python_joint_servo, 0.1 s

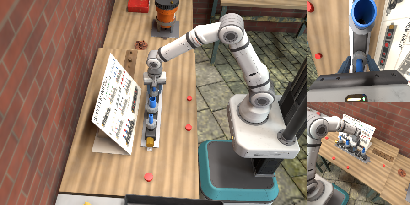R joints 9 27 104 0 49 -104, 573 -81 100, 0 0 -100, 100 8 0, 48. Torso joints 429. Base. Camera 564 941 1276, 1 -63 -78, -100 -2 1
arm.servo_j([0.157, 0.471, 1.821, 0.001, 0.847, -1.813])
arm.gripper.move(0.048)
torso.move(0.429)
base.move(0.000, 0.000, 0.000)

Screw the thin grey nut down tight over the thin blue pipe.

arm.servo_j([0.157, 0.468, 1.823, 0.001, 0.847, -1.814])
arm.gripper.move(0.037)
